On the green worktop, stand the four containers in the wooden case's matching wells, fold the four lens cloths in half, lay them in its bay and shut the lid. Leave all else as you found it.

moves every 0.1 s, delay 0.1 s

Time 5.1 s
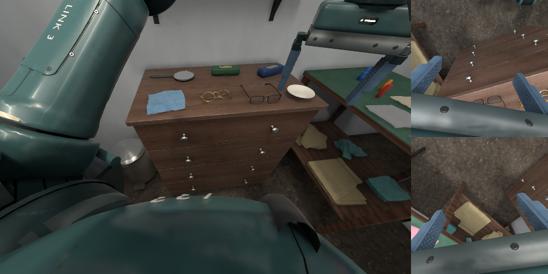C548 R627556264499600500410499544110e619502191 L553536310501600500410501543110e475495316 E526549

B526487419
B526486419
B526486417
B526486415
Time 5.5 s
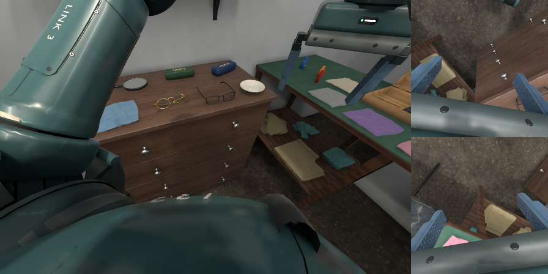C549 R627556264499600500410499544110e619502192 L553536310501600500410501543110e475495315 E526549

B526486415
B527486417
B526487419
B525487421
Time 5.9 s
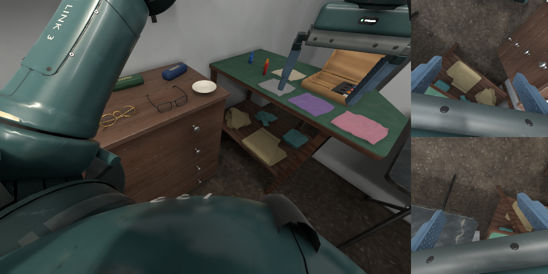C548 R627556264499600500410499544110e619502192 L553536310501600500410501543110e475495315 E526549

B524488424
B523489428
B522489432
B520490436
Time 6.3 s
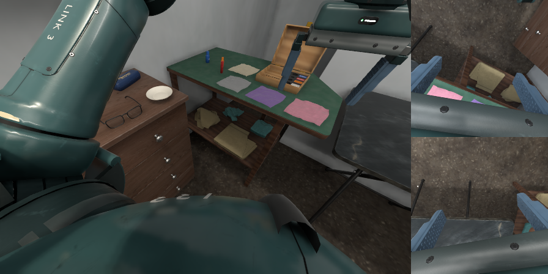C549 R627556264499600500410499544110e619502191 L553536310501600500410501543110e475495316 E526549

B518491442
B517492448
B515493454
B513494460
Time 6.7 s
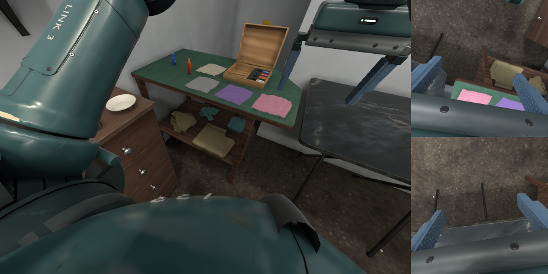C548 R627556264499600500410499544110e619502190 L553536310501600500410501543110e476495316 E526549

B511495467
B509496474
B506497482
B503499490
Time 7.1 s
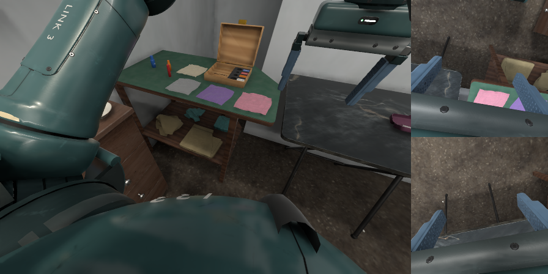C549 R627556264499600500410499544110e619502189 L553536310501600500410501543110e478495317 E526549

B502500496
B508504500
B519510501
B531516500
